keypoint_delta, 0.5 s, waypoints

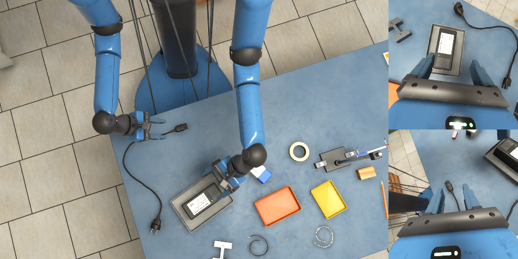R -126 1197 214, 70 72 3, 4 0 -100, 45. L 54 1217 24, -52 76 -37, -58 1 82, 86. Base. Camera 1339, -1 98 18, 100 1 0

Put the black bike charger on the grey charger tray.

R500500500 L511477523499500502499501501 B500500500
